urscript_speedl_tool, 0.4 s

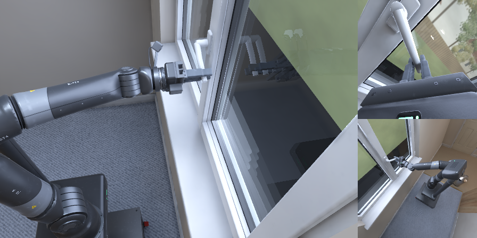R 93 466 551, 99 -2 16, 6 -88 -46, 17. Camera 1841, 2 77 64, 100 -3 0

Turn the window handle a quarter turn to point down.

speedl(in_tool([0.015, -0.066, 0.002, 0.01, 0.00, 0.74]), a=5)
rq_move(254)
